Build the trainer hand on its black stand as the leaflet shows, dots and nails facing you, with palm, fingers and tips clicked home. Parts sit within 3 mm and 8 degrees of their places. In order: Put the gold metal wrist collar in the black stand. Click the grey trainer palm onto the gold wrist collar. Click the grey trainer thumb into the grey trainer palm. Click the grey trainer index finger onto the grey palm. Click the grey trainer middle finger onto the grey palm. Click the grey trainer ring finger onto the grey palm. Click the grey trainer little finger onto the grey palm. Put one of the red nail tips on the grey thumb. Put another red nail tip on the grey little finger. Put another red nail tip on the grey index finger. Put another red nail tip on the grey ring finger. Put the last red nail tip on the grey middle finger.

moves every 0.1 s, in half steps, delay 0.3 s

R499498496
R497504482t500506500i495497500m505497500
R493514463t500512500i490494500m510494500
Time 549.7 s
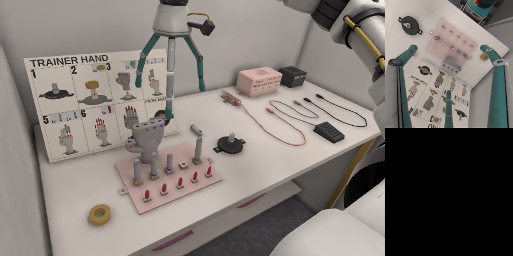C535 R491572387500600500416500446175t500404700i583548700m417548700e579514391

R491516457t500512500i490494500m510494500
R492512469t500511500i491495500m509495500
Rt500511500i490495500m510495500
Rt500511500i491495500m509495500
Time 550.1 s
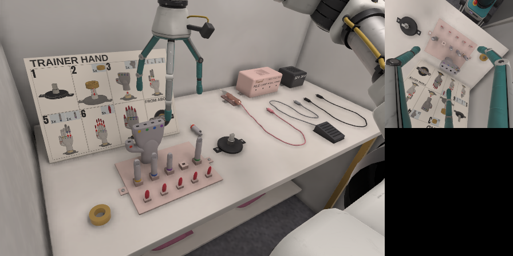C535 R491573384500600500416500446160t500414700i575543700m425543700e578514391

Rt500511500i491495500m509495500
R499498496t500511500i491494500m509494500
Rt500511500i491494500m509494500
Rt500511500i490494500m510494500
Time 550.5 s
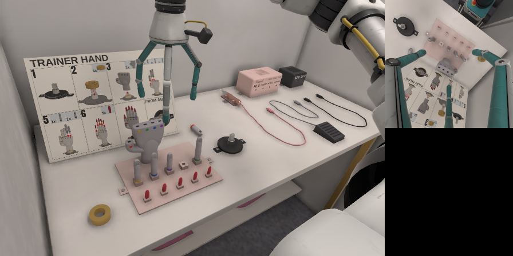C535 R490575382500600500416500446132t500429700i563536700m437536700e577514391

R499496496t500511500i490495500m510495500
R500496493t500511500i490495500m510495500
Rt500512500i490494500m510494500
Rt500512500i490494500m510494500
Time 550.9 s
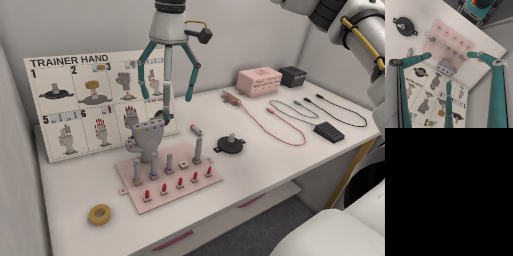C535 R490575382500600500416500446102t500444700i550529700m450529700e577514391

Rt500510500i490494500m510494500
Ri496497500m504497500
Ri496497500m504497500
Rt500508498i491495498m509495498
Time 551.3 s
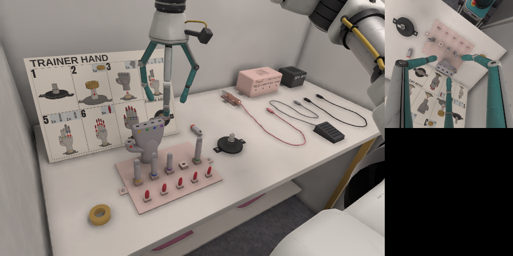C535 R490574381500600500416500446072t500460700i537522700m463522700e577514391

R499498496t500503499i497499499m503499499
R497500490496498501500t500498500i501501500m499501500
R495502479492494503500
R492506469486490505500
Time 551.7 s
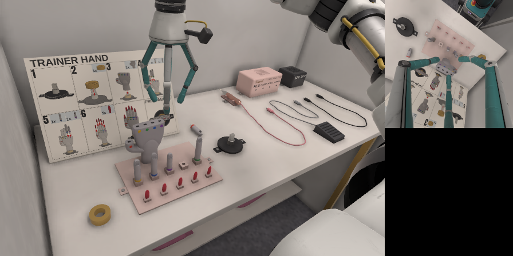C535 R490574381500600500416500446053t500468699i529516699m471516699e577514391

R491508457480486507500
R487510445474482509500e508510504
R486510433468480511500e510506503
R484508423465478513500e514508502
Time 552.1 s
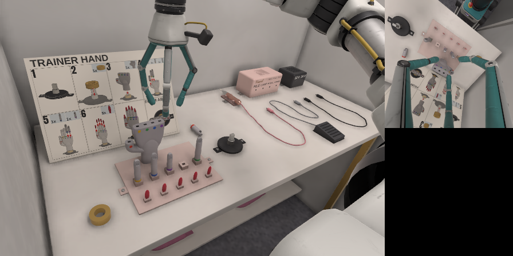C535 R489575378498600495418496444060t500464699i531518699m469518699e577516392

R481502412458476518500e515524507
R478496408454476521500e513528508
R476488402449476525500e516532508
R470478401445480530500e519534509
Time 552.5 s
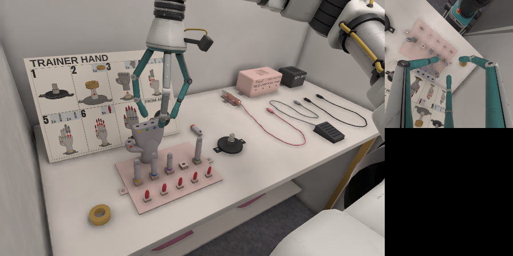C535 R487577366494597477425481436060t500464699i532518699m469518699e579517392

R467468403440484533500e521540509
R463458408438488537500e521544509
R456446418435494540500e523542508
R449436433434500542500e527544507
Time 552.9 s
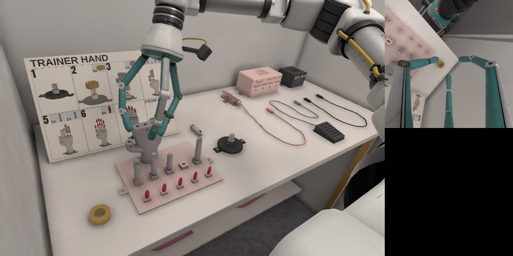C535 R482574349486586450438453437060t500464699i532518699m468518699e580521393

R443432455434510542500e525546507
R436430480434520542500e529548506
R429436504436530541500e531550505
R423448533440540536500e532550504
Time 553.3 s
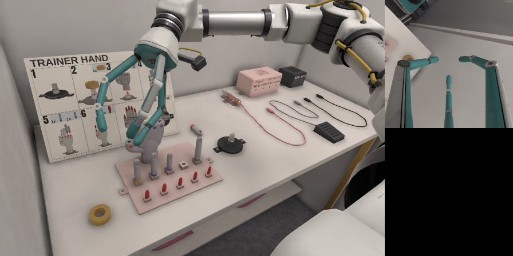C535 R474564335472558424454422457060t500464699i532518699m468518699e583526394

R418468561445550530500e534552503
R420494587449558522500e536552501
R424522609454564511500e534550500
R431544616460568499500e533538498
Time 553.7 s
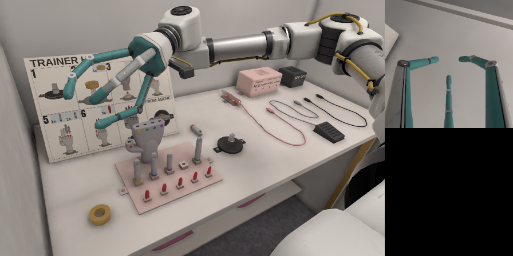C535 R461552335451522416470405494060t500464699i532518699m468518699e587533395

R440548612468568486500e536514496
R453550596475566472500e538488495
R473560576480562458500e541468492
R497582554483554446500e540460491
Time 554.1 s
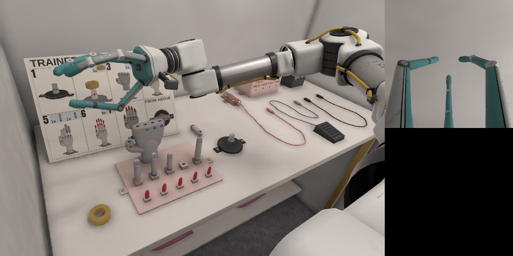C535 R447553354424499435479406527060t500464699i532518699m468518699e592540395

R525608528485544435500e539454489
R550628504489534427500e535452487
R555624490498524425500e519456492
R542600487513516429500e492456496
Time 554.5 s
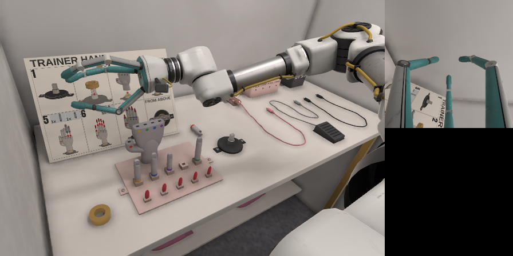C535 R442564369408511463471416546060t500464699i532518699m468518699e597537394

R525570487524506434500e466454500
R515542489530498439500e450454502
R517526490532494442500e444456501
R526516488530490446500e446462500
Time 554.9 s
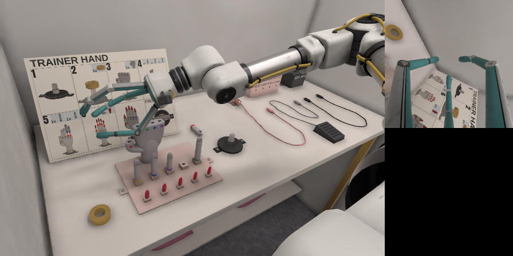C535 R450586370415546475448432551060t500464699i532518699m468518699e601532393

R535508484529488447500e447466499
R543500481527484448500e450474499
R550494477525482450500e454476498
R554488476522482452500e455474496
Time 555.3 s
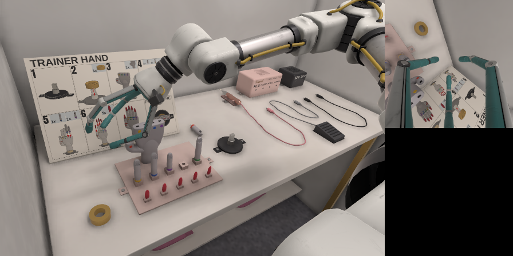C535 R454592369434573483427443539060t500464699i532518699m468518699e593525393

R557482476522480455500e459474495
R557478476518480457500e462478495
R557476476515480459500e462484495
R554474479515480462500e465486496
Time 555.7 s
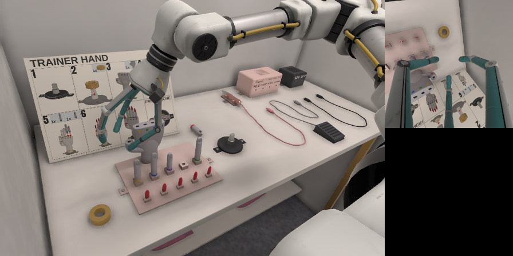C535 R464593367457590489411461525060t500464699i532518699m468518699e585520393

R552472480513480466500e470486497
R549472482512482469500e472486495
R543472484510484473500e476488495
R536474489508486477500e479488495
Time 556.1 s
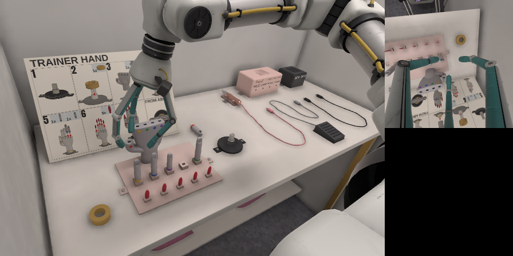C535 R474590364479598494403480511060t500464699i532518699m468518699e579517392

R529478489508488480500e485494496
R524482492506490484500
R519486492
R511492495503496493500
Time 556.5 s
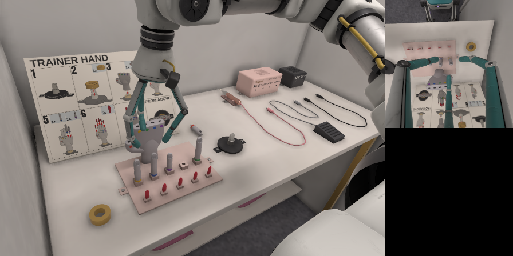C535 R482586362493600498400493502060t500464699i532518699m468518699e575514391

R506494495
hold
hold
R496500495
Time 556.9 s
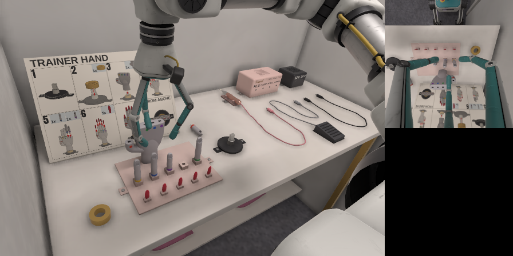C535 R486584361499600500400499498060t500464699i532518699m468518699e573513391

R481512484
R460528472
R438546458
R423560447
R413566442
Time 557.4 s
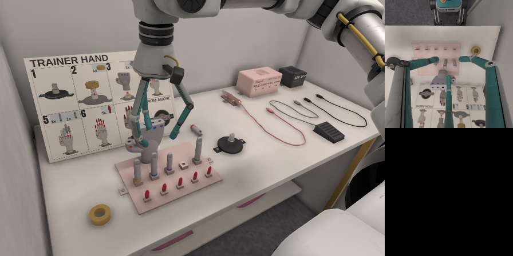C535 R485585361500600500400500498060t500464699i532518699m468518699e572513390

R410570437
R410572437e399536477
R413578442e400538471
R423584447
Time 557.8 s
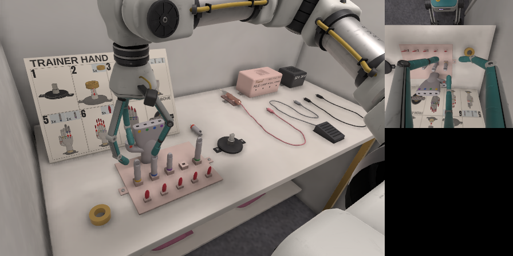C535 R474593354500600500400500498060t500464699i532518699m468518699e558517389

R438588456
R461584469
R478574484
R493550493
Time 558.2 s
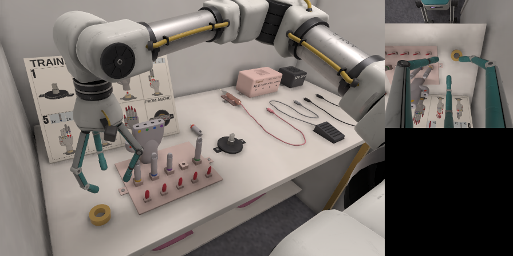C535 R460606345501600500400501498060t500464699i532518699m468518699e542523385

hold
hold
hold
hold
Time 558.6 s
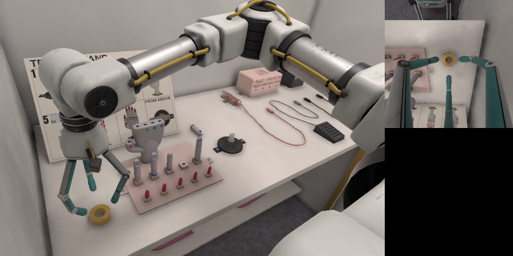C535 R455618341500600500400500498060t500464699i532518699m468518699e535530383

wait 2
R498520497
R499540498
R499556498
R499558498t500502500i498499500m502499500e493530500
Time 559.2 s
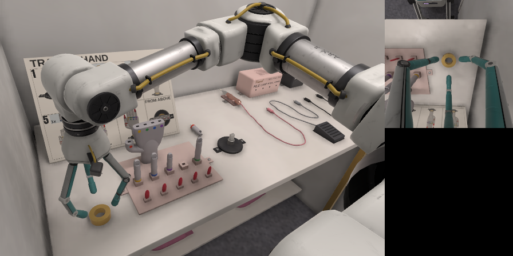C535 R455620341500600500400500498060t500464699i532518699m468518699e535531383

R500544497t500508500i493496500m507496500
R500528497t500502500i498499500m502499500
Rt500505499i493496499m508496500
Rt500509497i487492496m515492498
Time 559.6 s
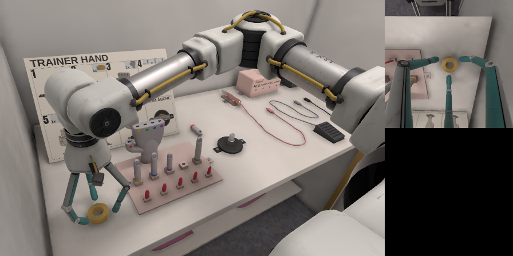C535 R455627342500600500400500498059t500464699i531518699m469518699e535535383

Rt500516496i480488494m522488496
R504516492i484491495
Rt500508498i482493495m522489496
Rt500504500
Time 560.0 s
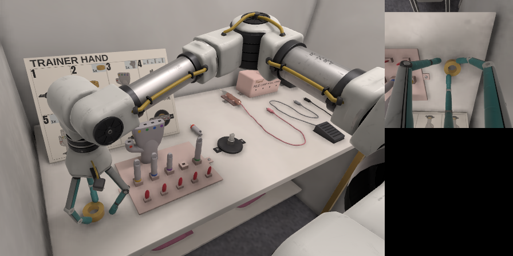C535 R454629342498600501400498498044t500473698i523513698m472515697e534535383

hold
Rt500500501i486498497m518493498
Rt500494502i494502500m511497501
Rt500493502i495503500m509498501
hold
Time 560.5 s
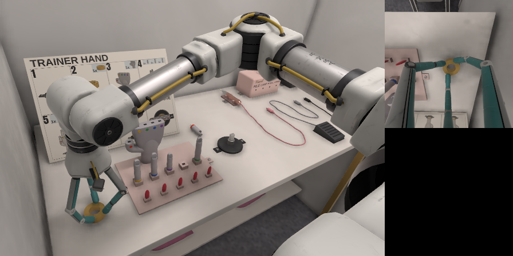C535 R454629342498600501400498498033t500484696i522507697m473512696e534535383

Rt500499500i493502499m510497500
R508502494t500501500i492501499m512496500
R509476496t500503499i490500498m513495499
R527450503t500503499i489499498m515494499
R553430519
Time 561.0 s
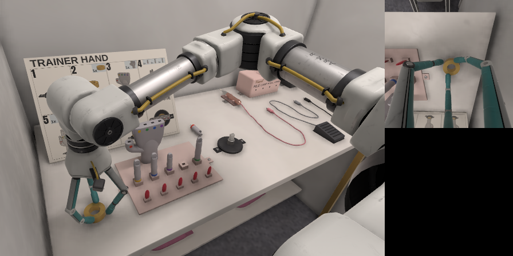C535 R454629342498600502400498498038t500477698i523508698m473513697e534535383

R582420535t500494502i500505501m503502501
R603426544t500493503i499506501m502503501e611452538
R614432549m503504501
R618436551i499502500
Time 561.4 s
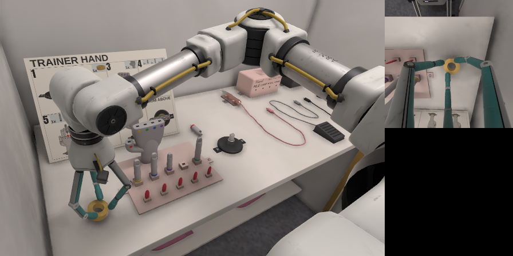C535 R458623343499600500400499498035t500480697i523509699m475510699e538532385

R619440552502500499500i500499500m501500500
R617444556m499499500
R606452554e629482511
R571468537i500499500e590486504
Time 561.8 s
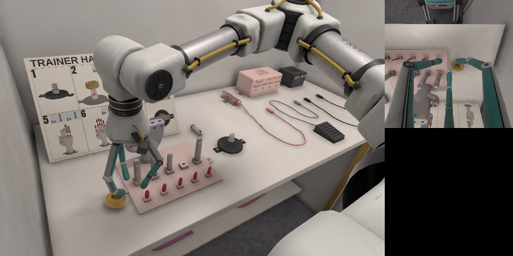C535 R475612351499600500400499498040t500473700i523515699m478515700e557525391

hold
hold
hold
hold
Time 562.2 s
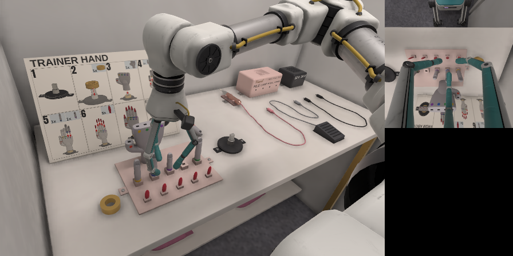C535 R492604360498600500400498498040t500473700i523514699m477514700e578522393

R476500490500500500500t500498500i502501500m498501500
R450502482t500492500i507504500m493504500
R417506471t500491500i508505500m492504500
R397514463
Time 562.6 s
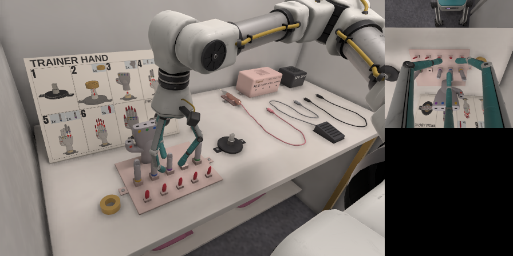C535 R494603360499600501400499498040t500473700i523513699m477514700e579521393

R388528460e384516483
R386542459500500500500e382520477
R393556461
R404562466500500500500
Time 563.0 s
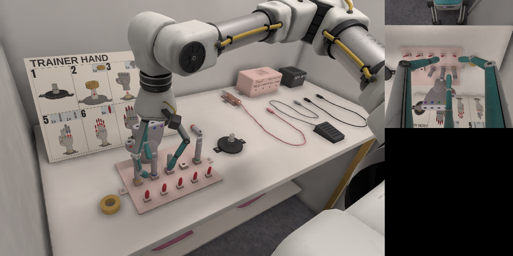C535 R483605357499600500400499498058t500464700i531518700m470518700e567522392

R426560472
R447550481
R471532487
R485516493
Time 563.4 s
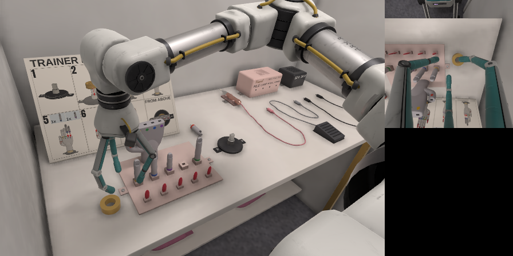C535 R466613351500600500400500498059t500464700i531518700m469518700e548526388

hold
hold
hold
hold
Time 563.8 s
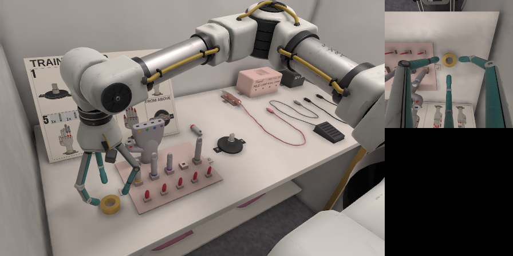C535 R459619349500600500400500498059t500464700i531518700m469518700e541530386

hold
R500518497
R500540497
R499556496
R498558497t500503500i498498500m503498500
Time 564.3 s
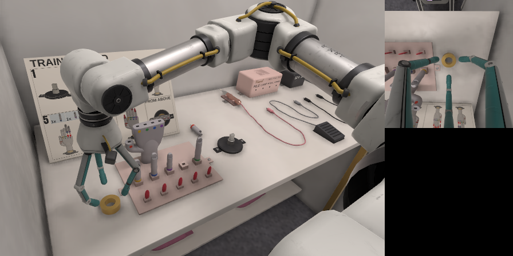C535 R459620349500600500400500498059t500464700i531518700m469518700e541530386

R498546497t500506500i496497500m505497500
R499528498i496497500m505497500
Rt500506500i495498500m505497500
Ri495498500
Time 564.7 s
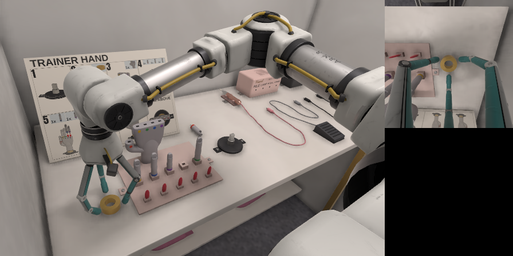C535 R459628349500600500400500498056t500466700i530517700m471517700e540535386

Rt500503499i497499499m504498499
Rt500508498i491494498m510494497
Rt500513496i484491495m517490494
Rt500516495i480488493m520488493
Rt500515496i481489494
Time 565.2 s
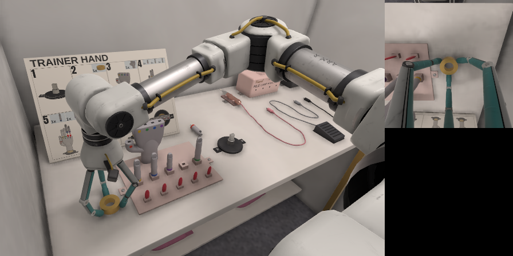C535 R459631349500600500400500498043t500472699i525515699m476514700e540537386

hold
Rt500515496i480489494m521487493
hold
Rt500514496m520488493
Ri481489494
R500484497
R503458498e504470499
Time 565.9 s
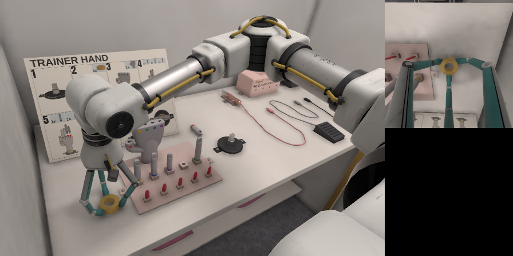C535 R459631349500600500400500498040t500475699i524514699m477514699e540537386

R516428506i480489494m521487493
R541404515
R562394524
R578392533
R587398538
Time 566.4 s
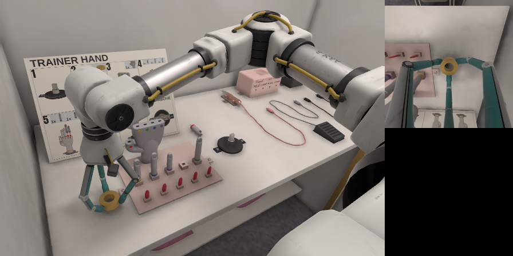C535 R459626349500600500400500498040t500475698i524514699m477514699e541533387

R593404544e609450518
R596414551e614460514
R602430560e621470511
R605448570e627486509
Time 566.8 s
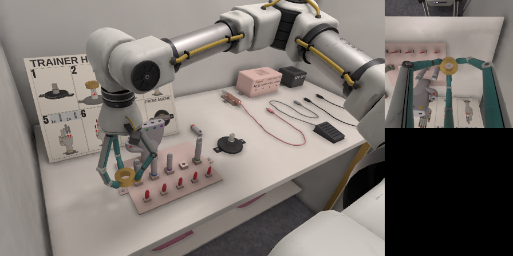C535 R471609355499600500400499498040t500475698i524514699m477513699e555524390

R606468579e628502506
R606486586e627514502
R604500590e624522497
R603510591
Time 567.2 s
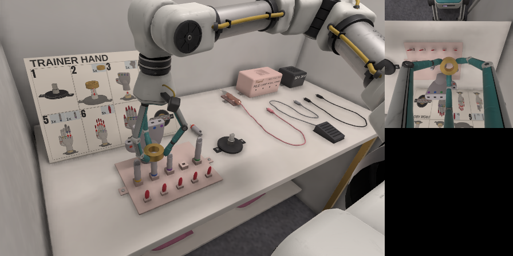C535 R487597364499600500400499498040t500475698i524514699m477513699e574518392

R598520592
R597526593i479490494
R595532594e598538481
R596536596e592538478
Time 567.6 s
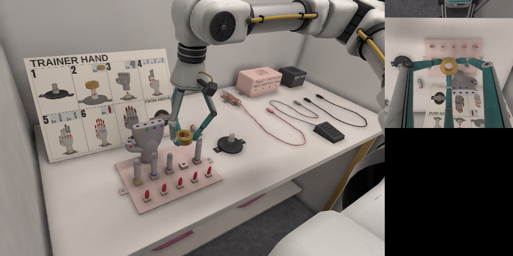C535 R504597379499600500400499498040t500475698i524514699m477513699e595521392

R595536594e586536475
R595536594e582534473
R595538594e572530473
R588536587
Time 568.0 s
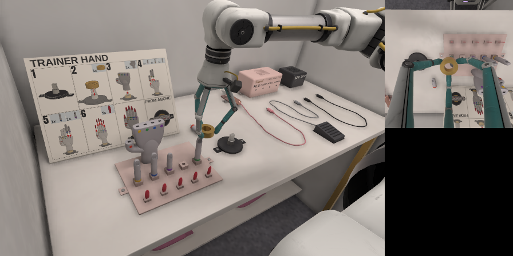C535 R519602395499600500400499498040t500475698i523514699m477513699e611527390

R577534575
R558536557
R539540536
R521538519
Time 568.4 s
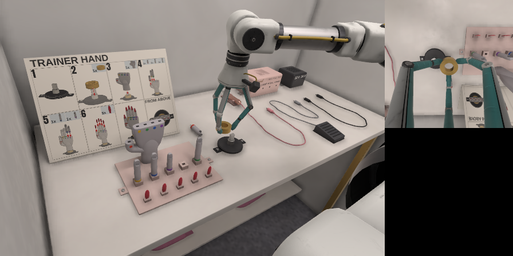C535 R535608410499600499400499498040t500475698i523514699m477513699e624532385

R509524509
Rt500513497i481489494m521489493
hold
R500498497
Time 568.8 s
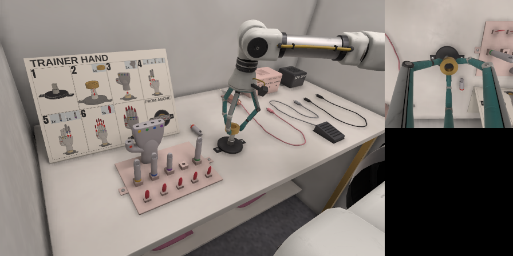C535 R542615418500600500400500498040t500475698i523514699m477513699e628536384

hold
hold
hold
R502500496501500502500
R504504495
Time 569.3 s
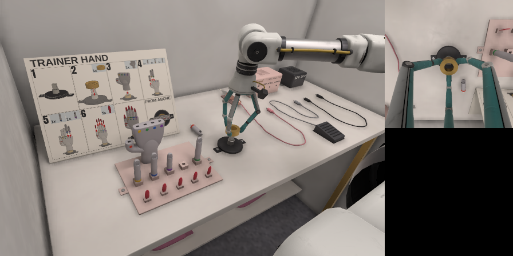C535 R543616418500600500400500498040t500474699i523514699m477513699e628536383

R504506495i481491494m520489493
R501506494
R499518496
R498534497
R499542498
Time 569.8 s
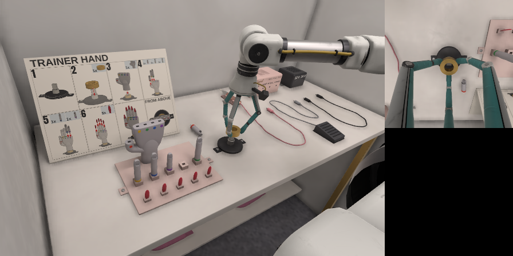C535 R544617418499600500400499498040t500474699i523514699m477513699e629537383

R499540498
R500536497
R500530497
R500522497
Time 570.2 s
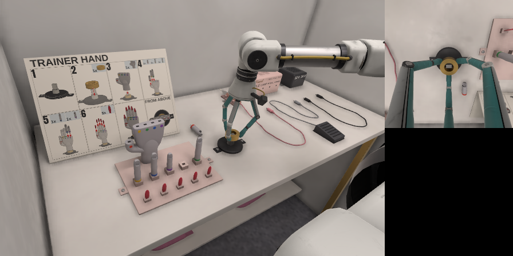C535 R544622418499600500400499498040t500475699i523514699m477513699e629538383

hold
hold
hold
hold
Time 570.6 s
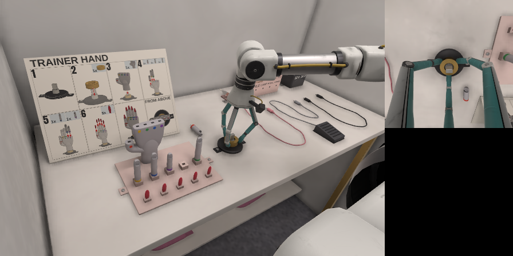C535 R544627418499600500400499498040t500475699i523514699m477513699e629540384

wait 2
Rt500506498i490495497m510494497
Rt500499500i500500501m500500501
Ri501500500m499500500
Rt500499500i501501500m499501500
Rt500498500i501501499m499501499
Rt500497500i502501500m498501500
Rt500492500i507504500m493504500
Ri506503500
Rt500495501i504502500
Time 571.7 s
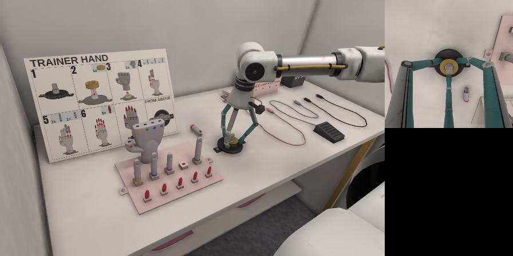C535 R544628418499600500400499498045t500472699i525515699m475515699e629541384

hold
hold
hold
R499466498e502488499
